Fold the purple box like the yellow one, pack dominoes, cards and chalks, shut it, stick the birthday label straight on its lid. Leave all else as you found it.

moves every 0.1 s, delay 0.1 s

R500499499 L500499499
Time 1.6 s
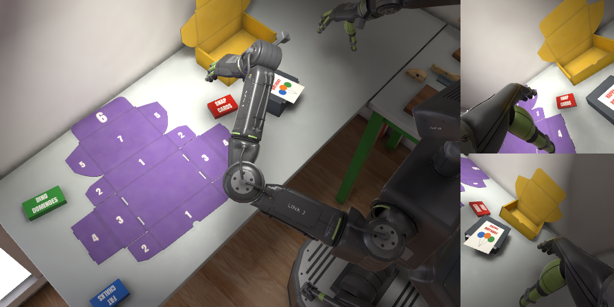C558 R582758510500600500425500566096t515488623i521606624m504606625r487607622l472604602e674693480 L503753460500600501576500435096t515512623i521394624m504394625r487393622l472396602e509737376

R500496499 L500496499
R500489498e500491500 L500489498e500491500
R500480498e500482500 L501481498e500482500
R500477499e499478500 L500477498e500478500
R500480499e499480500 L500480499e500481500
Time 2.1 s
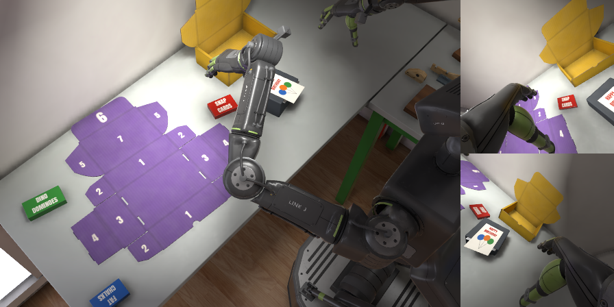C558 R582752509500600500425500566096t515488623i521606624m504606625r487607622l472604602e675690480 L503747460500600500576500435096t515512623i521394624m504394625r487393622l472396602e509733376

R500486499e499485501 L500487499e500487500
hold
hold
hold
hold
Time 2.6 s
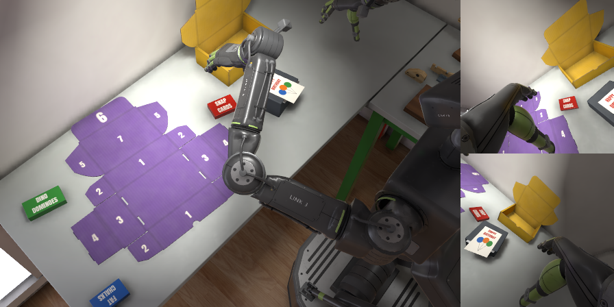C558 R582748510500600500425500566096t515488623i521606624m504606625r487607622l472604602e674683480 L503744460500600500576500435096t515512623i521394624m504394625r487393622l472396602e509727376

hold
B500501500
B501507499
B503515497
B506525495
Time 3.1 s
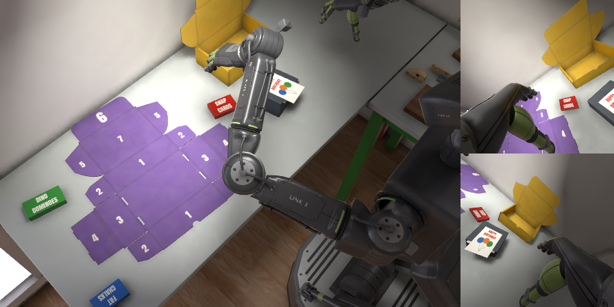C558 R581748509499600499425500566096t515488623i521606624m504606625r487607622l472604602e674683480 L503743460500600500576500435096t515512623i521394624m504394625r487393622l472396602e509727375

B508534494
B509542493
L499499498 B510548492
B512554490
B514559489
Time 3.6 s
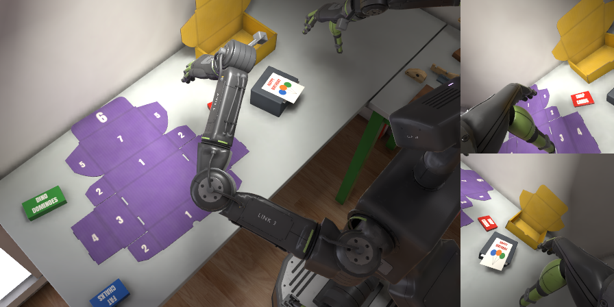C558 R566748496500600500427500568096t515488623i521606624m504606625r487607622l472604602e660683466 L486743450501600500574500433096t515512623i521394624m504394625r487393622l472396602e492728366

B514562489
B515565489
B515567488
B515568488
B515567488
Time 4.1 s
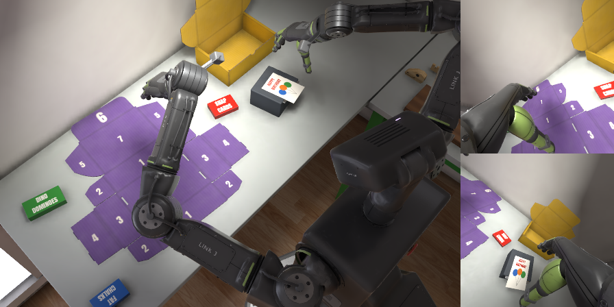C558 R542748478500600500430500571096t515488623i521606624m504606625r487607622l472604602e635683445 L460743435501600500571500429096t515512623i521394624m504394625r487393622l472396602e464727352

B514564489
B513561489
B512556490
B512550491
B510543492
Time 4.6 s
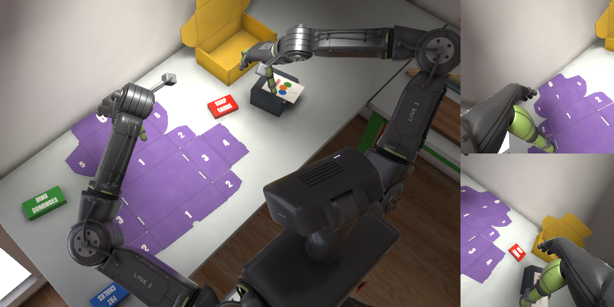C558 R519747461500600500433500574096t515488623i521606624m504606625r487607622l472604602e610683423 L435743421501600501568500427096t515512623i521394624m504394625r487393622l472396602e434727338

B508536493
B506528495
B504519497
B502510498
hold
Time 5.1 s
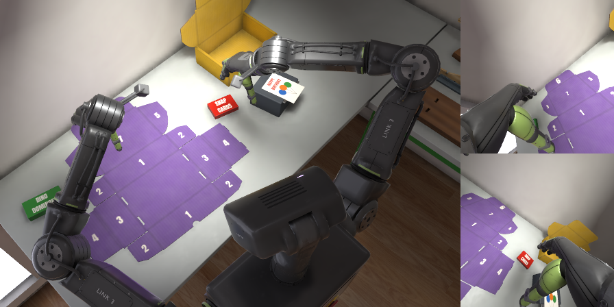C558 R507747453500600500434500576096t515488623i521606624m504606625r487607622l472604602e596683413 L422743415501600501566500425096t515512623i521394624m504394625r487393622l472396602e418727331

hold
hold
hold
hold
hold
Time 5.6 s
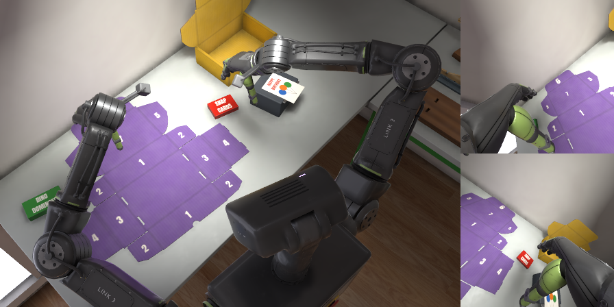C558 R508748454500600500435500576096t515488623i521606624m504606625r487607622l472604602e596683412 L423743416500600500566500425096t515512623i521394624m504394625r487393622l472396602e418727331

R502498500
R507496504500501500500
R512493509501502501500
R518490513501502501500
R525489517501503501500e519509496
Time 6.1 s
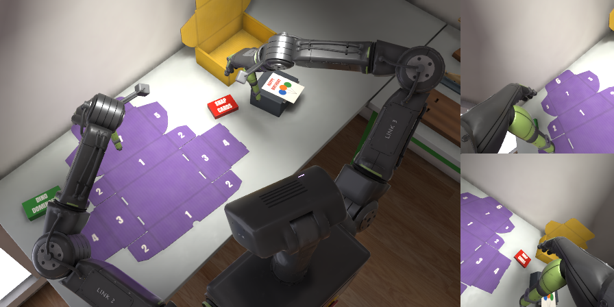C558 R512745458499600500436499577096t515488623i521606624m504606625r487607622l472604602e600686412 L423743416501600500566500425096t515512623i521394624m504394625r487393622l472396602e418727331

R531489520501503502500e522511495
R536489522501503502500e526516495
R540492521499503502500e527522497
R542496521498502502500e528527497
R543501519497501503500e527531498
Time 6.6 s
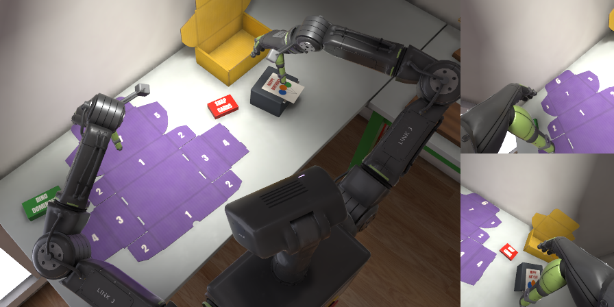C558 R530742468495600500440497580096t515488623i521606624m504606625r487607622l472604602e611693410 L423743416501600500566500425096t515512623i521394624m504394625r487393622l472396602e418727331

R541508516496499504500e525536500
R537514513495496504500e522541502
R530520510495492504500e516543505
R520525506494489505500e510546508
R509528503494486506500e503549512
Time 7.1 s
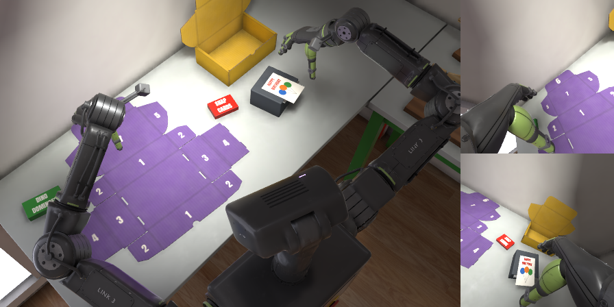C558 R550749476487599490434499575096t515488623i521606624m504606625r487607622l472604602e624714410 L423743416501600500566500425096t515512623i521394624m504394625r487393622l472396602e418727331

R498529499495483506500e496548515
R486528497497479507500e489546517
R476526494498476507500e480543521
R467521491499474508500e473538522
R458515489502472508500e467530523
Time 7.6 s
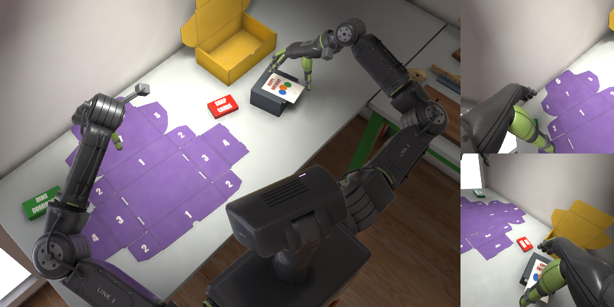C558 R543765475480595476411493546096t515488623i521606624m504606625r487607622l472604602e620739419 L423743416500600500566500425096t515512623i521394624m504394625r487393622l472396602e418727331

R454510486504471508500e463523523
R452503484505471507500e459514523
R452498483506472507500e458508521
R453493482508473507500e457504519
R456490481508474507500e459499516
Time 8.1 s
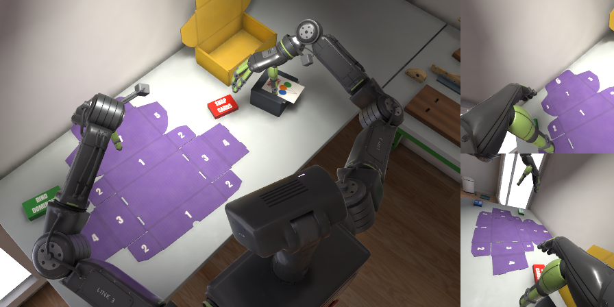C558 R517769467481594473403478492096t515488623i521606624m504606625r487607622l472604602e600750431 L423743416500600500566500425096t515512623i521394624m504394625r487393622l472396602e418727331

R460487481509476506500e462494513
R465486483509479505500e464491511
R470486484508481504500e468490508
R475487485507483503500e472489506
R480488487506486503500e478489504
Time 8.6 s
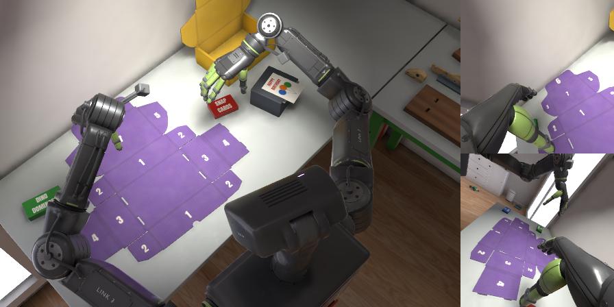C558 R497762459482596480417474450096t515488623i521606624m504606625r487607622l472604602e580747438 L423743416500600500566500425096t515512623i521394624m504394625r487393622l472396602e418727331

R484490489505490503500
R490493492503493502500
R495495495502496501500
hold
hold
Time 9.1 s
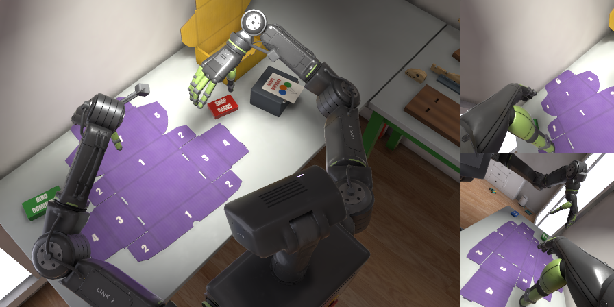C558 R491759455481597484427476436096t515488623i521606624m504606625r487607622l472604602e571743439 L423743416500600500566500425096t515512623i521394624m504394625r487393622l472396602e418727331

hold
hold
hold
R500498498
R500498497
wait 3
Lm500501500
Li498500500m500515500r500508501l500501501
Li496500500m500547485r500538496l502520507
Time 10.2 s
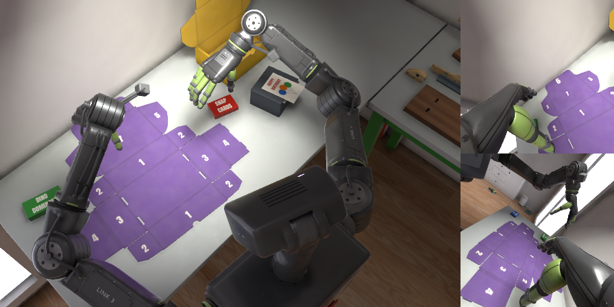C558 R491759455481597484427476437096t515488623i521606624m504606625r487607622l472604602e572743439 L423743416501600500566500425096t515512623i521394624m504394625r487393622l472396602e418727331

Li495500500m501554465r502562471l505552498
Lm502539454r502551451l507561471
Li498500500m502516466r503523453l505538452
Ll502511465
Ll500499484
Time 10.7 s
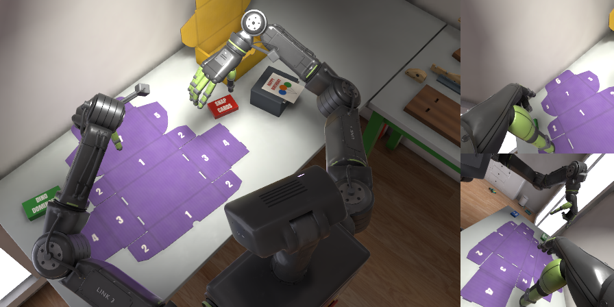C558 R491759455481597484427476437096t515488623i521606624m504606625r487607622l472604602e572743439 L423743416500600500566500425072t515512623i516396624m506455579r490460575l479462576e418727331

Lr500500498
Rm500499500 Lr500500499
Ri498500500m500485500r500492501l500499501 Ll500500499
Ri496500500m500453485r500462496l502480507
Ri495500500m501446465r502438471l505448498
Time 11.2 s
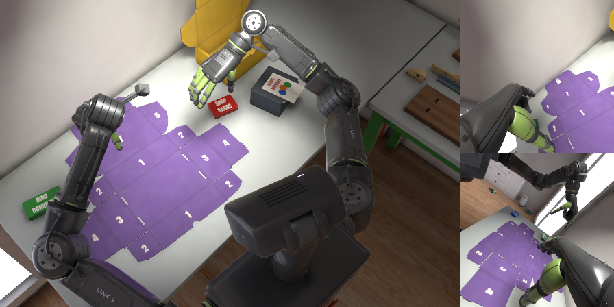C558 R491759455481597484427476437096t515488623i521606624m504602625r487605622l472604602e572743439 L423743416500600500566500425072t515512623i515394624m506457575r490460567l479461560e418727331

Rm502461454r503449450l507439471
Ri498500500m502484466r503477453l505462452
Rl502489465
Rr500500492l500501484
hold
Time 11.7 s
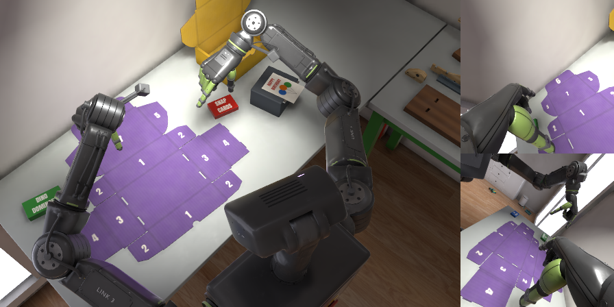C558 R491759455481597484427476437071t515488623i515605624m506544576r490540569l479538565e572743439 L423743416500600500566500425072t515512623i515394624m506457575r490460566l478461560e418727331

R498502499t500511501i500489501r500500499l500500497 L498504497t500489502i500511502
R494510500i500489502 L495514495
R490516500t500513500i500488499 L491522493501504500500t500488500i500513499
R489518500t500510496i500488490 L490525493502512500500t500491496i500511492
R490517501t500512489i500487485 L490524492503518499500t500491492i500512486
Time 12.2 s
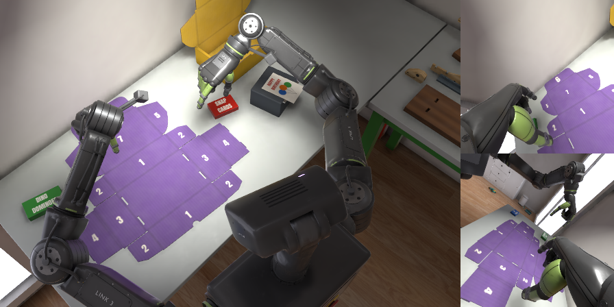C558 R489763455481597484427475437053t515500624i515593625m506543575r490540566l478539560e570745439 L421749414500600501565500424053t515501625i515407625m506457575r490460566l478461560e416731328

R490517501t501512484i501491485 L491524492504521499500t500488484i500510485
R490517500t500506490i500497493 L492523492504523500500t501490486i500503492
R490517500t500503493i500498497e491503500 L492524492504523500500t500496492i501502496
R491517501t499502499i500498500m500500499r500500499 L491524493504523499500t499499499i500501499r500500499
R490516501500500500500t500501498i500499499 L491524493504523499500t500496500i501505498m500500498r500500498l501500498
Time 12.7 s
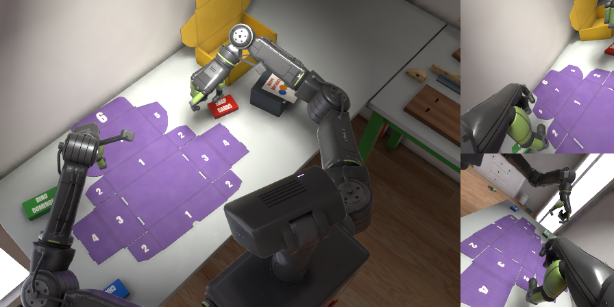C558 R483773456482597484427476436031t516515609i516578608m506543575r490540566l478539560e566749439 L416762411502600507531506405030t516485608i516421609m506457575r490460566l478461560e410744315

R490518500t500503500i500497499 L490524493505523499500t500498500i500501500m500500499r500500499l500500499
R491517501t500500499i500501500 L491523493505523499500t500500499i500499500r500500501
R491517501i500501500m500500501 L491523493504523500500t500502499m500500501l500500501
R491517501 L491523493504524500500t500501499
R490517501 L491524493504524500500
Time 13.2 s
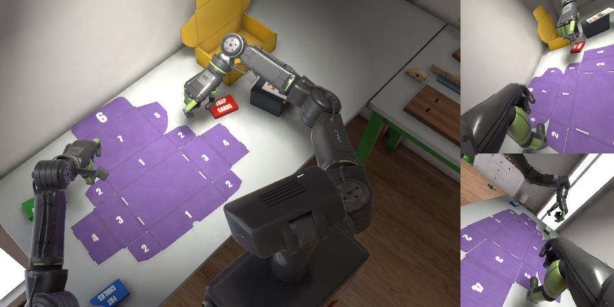C558 R477784457482597484427476436029t516516607i516577608m506543574r490540566l478539559e559753438 L410777408508599513484514402029t516484607i516423608m506457574r490460566l478461560e410755307

R490517501 L492524493504523500500
R490518501 L492524494505523500500
R491517501 L491524494504524500500
R491517501 L490523494504524500500
R491517501 L491523494504523500500
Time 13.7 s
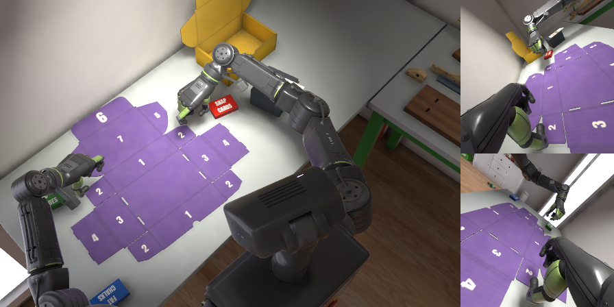C558 R473793458482597484427476436029t516516607i516577608m506543575r490540566l478539559e553755436 L406790405514598515448521417029t516484607i516423608m506457574r490460566l479461560e412760312

R493518501 L493524494504519501500
R495518500 L494524494503512501500
R497517499 L496522496501506500500
R500515499 L499520498
R501515499 L501518499500500501500
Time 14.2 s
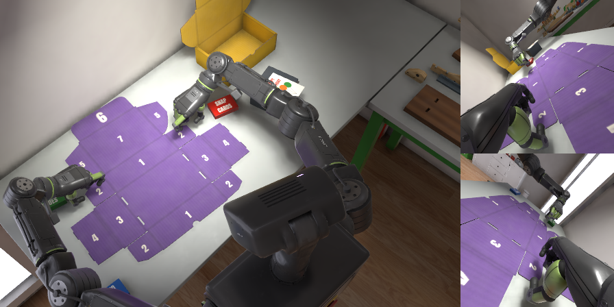C558 R469804459482597484427476436029t516516607i516578608m506543575r490540566l478539559e547759434 L402803402519597516427525436029t516484607i516423608m506457574r490460566l479461560e417761323

R501517499 L500519499
R500515499 L501515499
R500507499 L501507499
hold
hold
